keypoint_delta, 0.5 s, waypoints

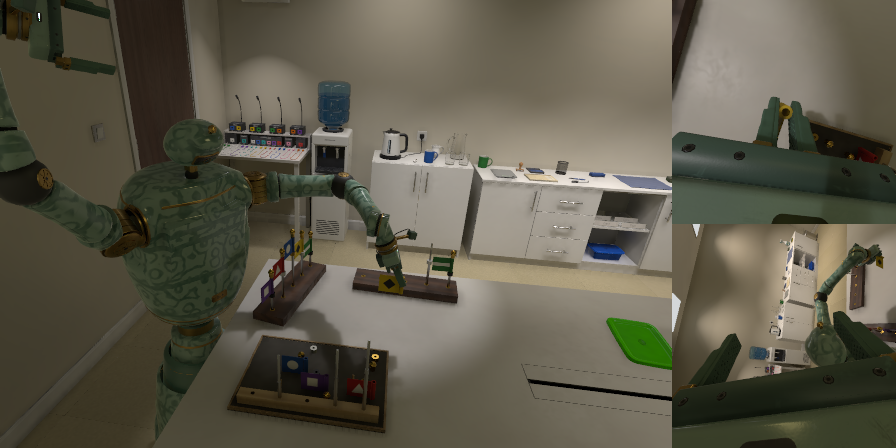R -450 7 873, 76 21 61, 19 84 -52, 110. L 230 678 1111, 42 91 -2, -5 0 -100, 12. Base. Camera 901, 1 40 92, 100 -3 0

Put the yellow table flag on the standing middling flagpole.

R500500500 L588456674502500509502500484 B500500500
